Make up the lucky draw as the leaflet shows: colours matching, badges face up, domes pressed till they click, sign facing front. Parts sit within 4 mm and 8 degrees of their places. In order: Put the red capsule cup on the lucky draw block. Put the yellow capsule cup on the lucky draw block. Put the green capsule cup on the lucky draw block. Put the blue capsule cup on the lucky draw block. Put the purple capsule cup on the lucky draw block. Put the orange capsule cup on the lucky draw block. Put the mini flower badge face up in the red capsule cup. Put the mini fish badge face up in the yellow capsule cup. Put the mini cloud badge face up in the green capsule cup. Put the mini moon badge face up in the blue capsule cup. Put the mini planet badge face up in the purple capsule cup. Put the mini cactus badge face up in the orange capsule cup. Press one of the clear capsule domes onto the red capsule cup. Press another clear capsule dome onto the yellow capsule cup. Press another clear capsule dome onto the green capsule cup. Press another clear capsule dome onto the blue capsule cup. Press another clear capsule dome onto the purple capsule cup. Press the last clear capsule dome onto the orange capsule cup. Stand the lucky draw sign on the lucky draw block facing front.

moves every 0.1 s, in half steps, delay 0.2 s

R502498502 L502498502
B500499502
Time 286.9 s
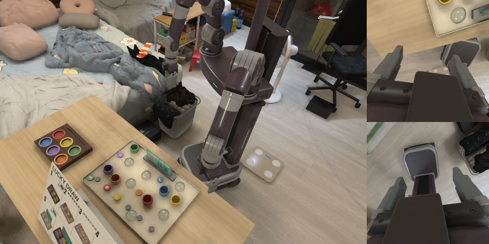C546 R496703523500600500463500593094e519582541 L536707372500600500463500593094e558602417

B501498506
B501496512
B502494519
B503493526
B504491531
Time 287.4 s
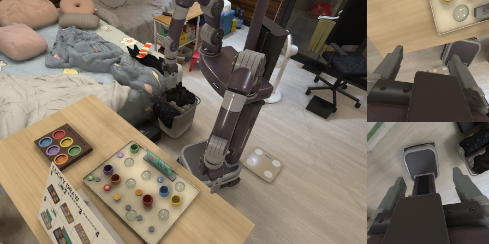C546 R495703522500600500460500592094e518582540 L541707371500600500460500592094e561602417

B504489537
B505487543
B506485548
B506484553
B507483558
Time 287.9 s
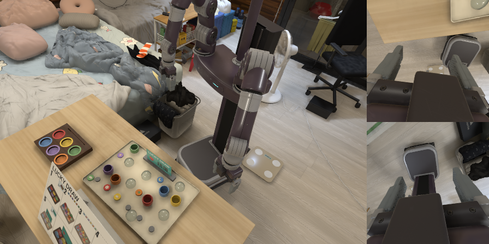C546 R492702514500600500448500585094e513582536 L557707371500600500448500586094e570602419

B508482563
B508480567
R500500502 B508479570
L499496504 B509478574
B510477577
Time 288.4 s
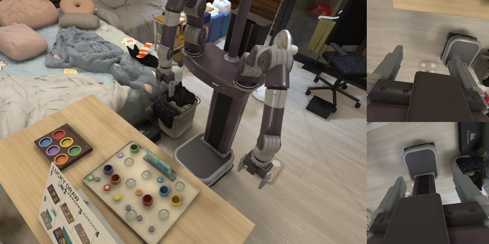C546 R489703499500600500427500569094e503582525 L590707378500600500428500569094e590602428

B510477579
B510476581
B511476582
B511476583
B510475584
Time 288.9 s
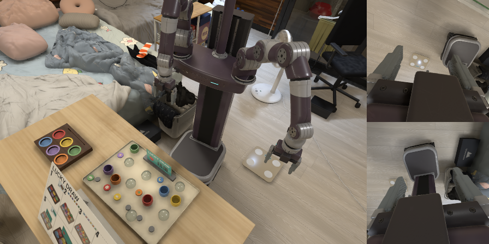C546 R491703483500600500411500547094e497582513 L620707394500600500412500547094e605602441

B510475584
B511475583
B511476583
B510476581
B510477579
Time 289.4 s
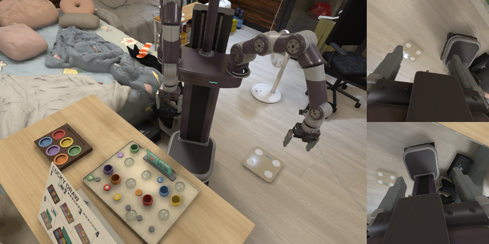C546 R498703464500600500401500513094e494582492 L651707425500600500401500513094e622602466

B510477577
B509478574
B509479571
B508480567
B507481563
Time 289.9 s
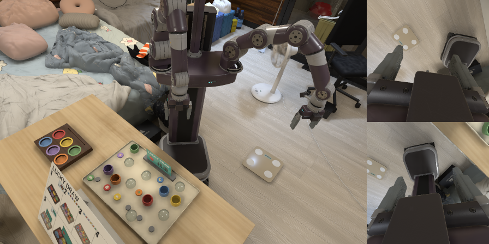C546 R508703452500600500401500486094e497582480 L665707455500600500401500487094e627602485

B507483558
B507484554
B506486549
B505487543
B504489537
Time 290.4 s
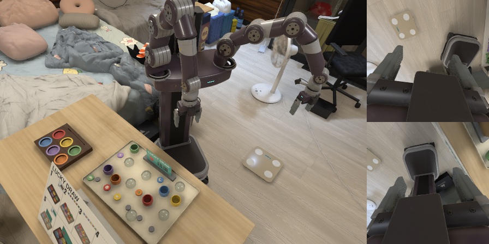C546 R520703444500600500407500463094e503582467 L672707485500600500407500463094e627602506

B504490532
B503492526
B502494520
B501496513
B501498507
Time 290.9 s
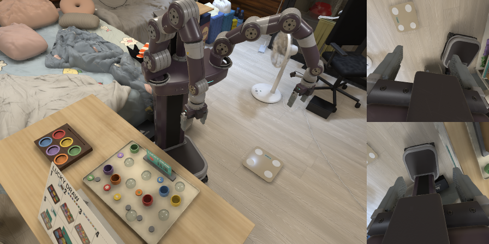C546 R526703441500600500412500453094e506582462 L672707498500600500412500453094e625602514

hold
hold
hold
hold
R485506484500502500500
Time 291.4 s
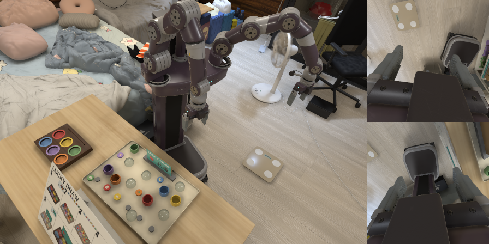C546 R527703441500600500413500451094e507582461 L672707500500600500413500451094e625602516

R471512465500504500500
R459518446500508500500
R451524434500512500470
R445528424498514500500
R442528422498516500500
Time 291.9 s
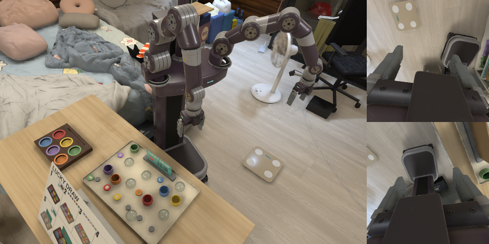C546 R520707430500600501410500457085e504585452 L672707500500600500413500452094e625602516

R440528421498518502500
R440528419498520502500
R442528420498520502500
R442528420498520502500
R440530421498520502500
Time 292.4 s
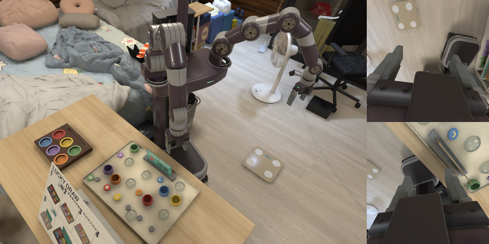C546 R505715408500600501404501473064e495595436 L672707500500600500413500452094e625602516

R440530421498520502500
R442534422498520500500
R443538422496518499500
R445546426496516501500
R448550429498514502500
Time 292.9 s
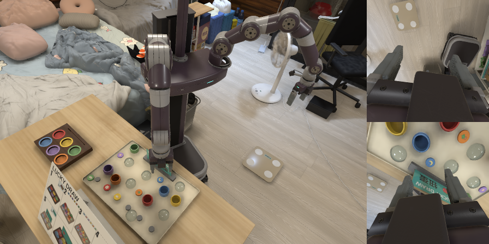C546 R490725386501600501400501491064e485608423 L672707500500600500413500452094e625602516

R451556434498512502500
R458558441498510502500
R468552458
R479542475496502501500
R490524488
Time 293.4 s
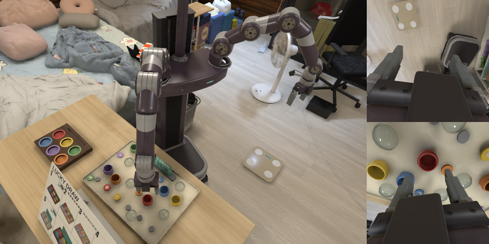C546 R478740370500600501400500501064e478629414 L672707500500600500413500452094e625602516

R497506497498502500500
hold
hold
hold
hold
hold
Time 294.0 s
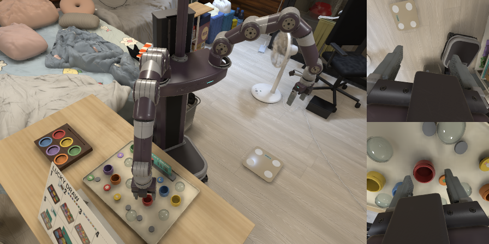C546 R477743368500600500400500502064e477632413 L672707500500600500413500452094e625602516

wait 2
R506500499
R513504497
R511508498
R504512501
R500520502
R498526502
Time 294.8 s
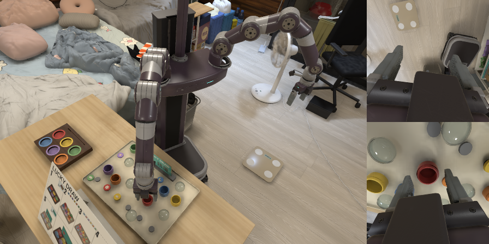C546 R479745368500600500400500502064e478634413 L672707500500600500413500452094e625602516

R498520502
R498510502
R500502500
hold
hold
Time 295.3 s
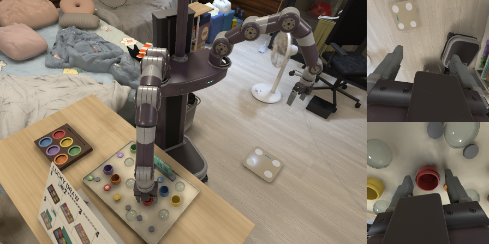C546 R479750368500600500400500502064e478638412 L672707500500600500413500452094e625602516

R498500502500498500460
R498500502500498500460
R500498502500500500460
hold
hold
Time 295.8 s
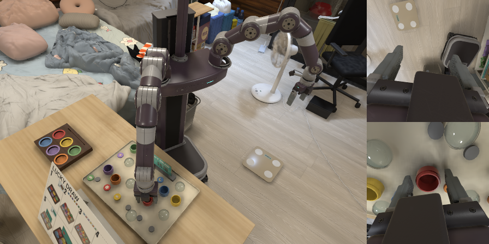C546 R479750368500600500400500501064e478639412 L672707500500600500413500452094e625602516

R498498502500500500460
R498494502500500500490
R495476503500500500490
R488458510500502500490
R464454525500506500500
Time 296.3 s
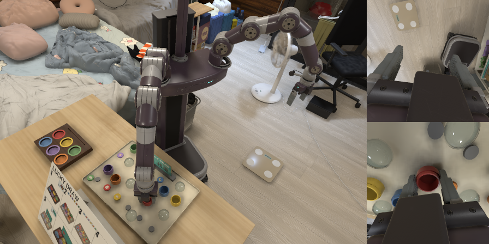C546 R479749368500600500400500501046e478636413 L672707500500600500413500452094e625602516

R439462544500512500500
R422476557500516500500
R413486561502518500500
R411492560502522500500
R410494562502524500500
